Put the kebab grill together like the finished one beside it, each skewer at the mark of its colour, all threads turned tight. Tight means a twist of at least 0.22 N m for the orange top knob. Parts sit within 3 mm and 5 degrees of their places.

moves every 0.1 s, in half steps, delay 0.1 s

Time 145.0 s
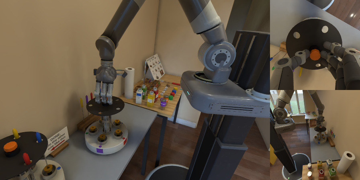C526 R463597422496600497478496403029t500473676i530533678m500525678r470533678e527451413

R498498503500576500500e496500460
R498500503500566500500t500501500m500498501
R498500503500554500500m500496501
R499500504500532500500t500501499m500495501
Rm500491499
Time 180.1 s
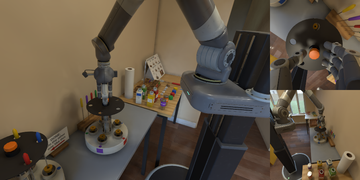C526 R461598423499600502461498592048t500463676i530534678m500535678r470534678e522459383

R500498503500394500500
R499500502500394503500
R500500500500394503500
R500500503500394500500
R499500502499394502500
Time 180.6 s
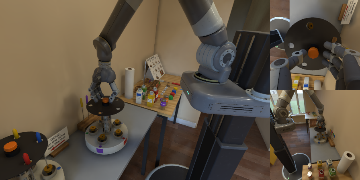C526 R461598423496600500401496512048t500463676i530534678m500535678r470534678e524454398

R499500502499392502500e504492547
R499498502499394502500
R497498500499394502500
R499500502499394502500
R499500502499406502500
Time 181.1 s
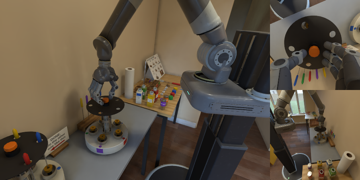C526 R461597423497600496440495420048t500463676i530534678m500535678r470534678e525453412

R499500502499420502500
R500500500500450500500
hold
R500500500500498500500
hold
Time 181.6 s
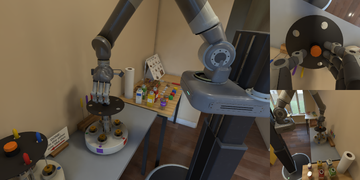C526 R460597423499600495486495401048t500463676i530534678m500535678r470534678e525453416

R500500500t500503500i500497500m500498500r500497500
Rt500506500i500495500m500495500r500495500
R500500500500502500500i500495500r500495500
Rt500506500i500495500m500495500r500495500
R500500500500502500500t500505500i500495500m500495500r500495500
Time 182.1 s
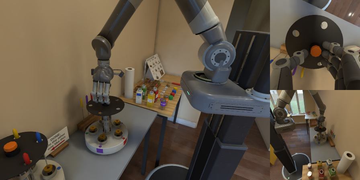C526 R460597423499600495485494401038t500469676i530529678m500530678r470529678e525453416

Rt500505500i500495500m500495500r500495500
Rt500505500i500495500m500495500r500495500
R500500500500502500500t500505500i500495500m500501500r500495500
Rt500505500i500495500m500501500r500495500
Rt500501500i500495500r500495500
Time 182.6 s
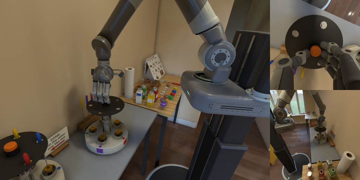C526 R460598423499600495484494402030t500475676i530522678m500528678r470522678e524453416

Rt500499500i500495500r500495500
R500500500500502500500i500495500r500495500
Ri500494500r500495500
Ri500494500r500495500
R500500500500502500500i500494500r500495500
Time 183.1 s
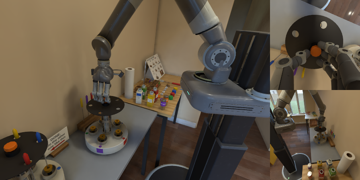C526 R460598423499600494483494402031t500474676i530515679m500528678r470515678e524453416

Ri500494500r500495500
Ri500493500r500495500
Ri500494499r500495500
R500500500500502500500t500509497i500494497m500495498r500497498
Rt500520492i500489494m500490497r500493496
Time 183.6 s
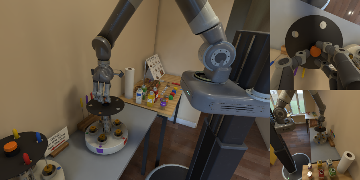C526 R461598423499600494481494402030t500474676i530510679m500528678r470508678e524453416

R499500502500504500500t500526489i500486493m500487496r500490495
R500498503500534500500t500520492i500489495m500490497r500494497
R503498502500574500500i500488495m500488497e502496470
R505498503500596500500t500521491i500487494m500485496r500498499
R506498502500606500500t500524489i500485493m500484495r500497499
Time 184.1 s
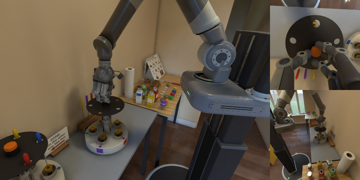C526 R461598424497600495438494422026t500478675i530509678m500527678r470500673e525453411

R506498502500610500500t500525489m500483495
R507498500501610498500
R506498499501608498500e497504442
R506498499501608498500
R504498498501610498500
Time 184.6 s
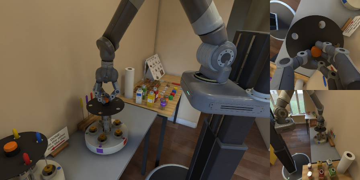C526 R463598424495600500402495517025t500479675i530509678m500527678r470497672e525453397

R504498498501610498500
R504498498500608500500e493520434
R502498497500608500500
R502498497500610497500
R501498498500610497500
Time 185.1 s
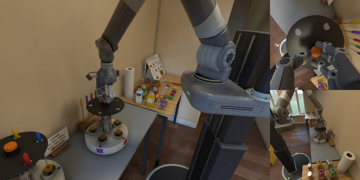C526 R464598422498600504466496594025t500479675i530509678m500527678r470497672e523459379

R500498497501610498500
R500498497501608498500
R500498500500586497500
R502498501498558499500
R503498502500542500500m500481494
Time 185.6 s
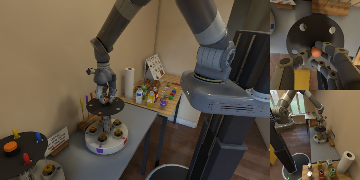C526 R463598420503600504549496587026t500479675i530507677m500528678r470497672e520468366

R505498503500534500500
R505498503501528498500i500490495m500480493
R505498503501524498500e497516483
R508500503500516500500
hold
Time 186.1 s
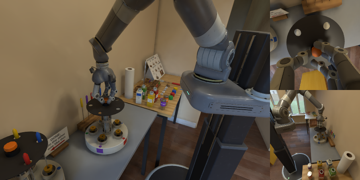C526 R462598420503600503569496573025t500480674i530504677m500529678r470497672e519472362

Rt500522490i500493497m500479493
hold
R508498503501502498500
R508498503501522498500
R505500503500544500500
R505500503500546500500
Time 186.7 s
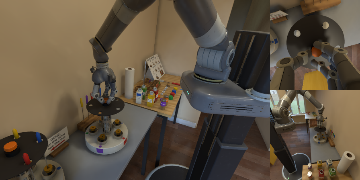C526 R462598420504600503576496564025t500480674i530504677m500529678r470497672e518474361

R506498502501538498500i500496498m500478493
R506498502500530497500
R506500502500524497500i500499499m500477492
R509500501500516500500
Ri500502501
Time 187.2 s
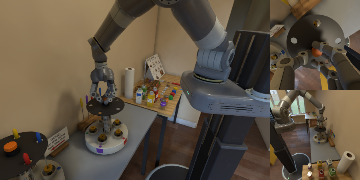C526 R461598420505600501592495539025t500481674i530499674m500529678r470497672e517478358

hold
Ri500504502m500476491
R502498501500500500500
hold
Rt500522490i500502502m500473491r500498500
R504500501
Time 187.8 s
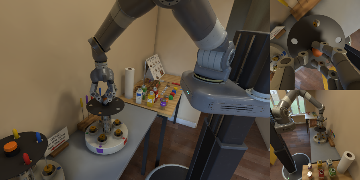C526 R461598420504600501592496538025t500482674i530500675m500530678r470497673e517478358

R500500500500500500500
hold
Ri500502501m500471489
R502500501
hold
R504500501t500512495i500501501m500483495
R508500503t500501500i500500501m500498500
R512500504500502497500t500499500i500502500m500501500r500502500
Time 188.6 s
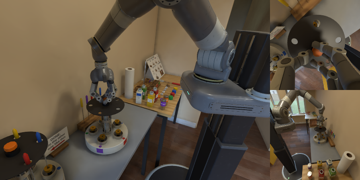C526 R461598420504600502592496539026t500481675i530499675m500531679r470496672e517478358

Rt500498499i500504500m500503500r500503500
R509502501498500499500t500499499i500507501m500505500r500505500
Rt500495499i500514502m500507499r500513502
R507502500500500500500t500484500i500534504m500513499r500528504
R506502499t500481501i500538505m500509500r500525505
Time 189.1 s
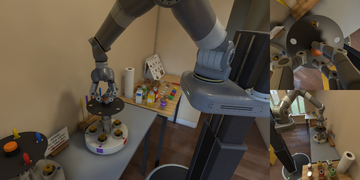C526 R462597421504600501592495539042t500473675i530506674m500538678r470509674e517477358

R502502497500498500500t500485501i500535504m500503500r500523504
Rt500497501i500516501m500497500r500514502
Rt500503501i500502501m500494500
Rt500504500i500496500m500493500
Rt500503500m500493500
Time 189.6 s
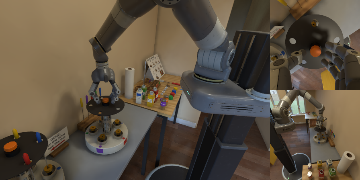C526 R462598420504600501592495540052t500463676i530536678m500538678r470533678e517477358

hold
Ri500499500
R502492501498496499500
R502478501498490499500
R499468504500476500500
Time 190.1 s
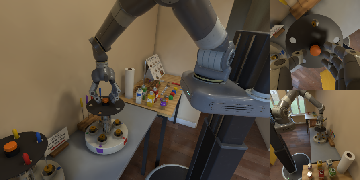C526 R462596421505600501590495543046t500464676i530534678m500534678r470533678e518475359

R501468513500458500500
R499470522498444499500
R498476530498436499500
R499482536497432500500
R499486536497432500500
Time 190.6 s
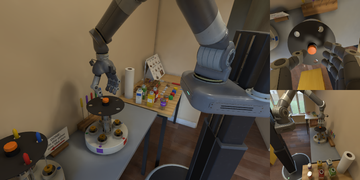C526 R462588427504600502555496584046t500464676i530534678m500534678r470533678e521465370

R499488539498432499500
R498492540500430500500
R498496540500430500500
R500496542498432499500
R499498543498432499500
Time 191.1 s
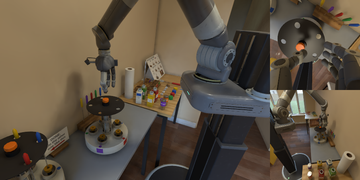C526 R462586438503600503490497599046t500464676i530534678m500534678r470533678e521458386

R496500544501430498500
R494502543501430498500
R494504540498432499500e495498541
R492506539500432500500e494500540
R491506537501430498500
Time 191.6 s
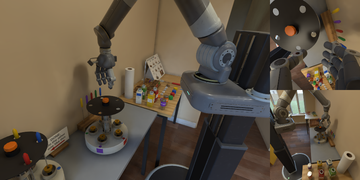C526 R460587450501600504430498571046t500464676i530534678m500534678r470533678e520457398

R491506537501430498500
R489510536500432500500
R486512537502432501500
R486512537503430500500
R486514534503430500500
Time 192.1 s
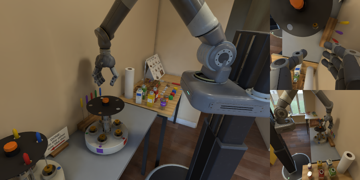C526 R457590460499600506401499510046t500464676i530534678m500534678r470533678e518458411

R483514534502432501500
R483516534502432501500
R481516533502430501500
R480518532502430501500
R478520531502432501500
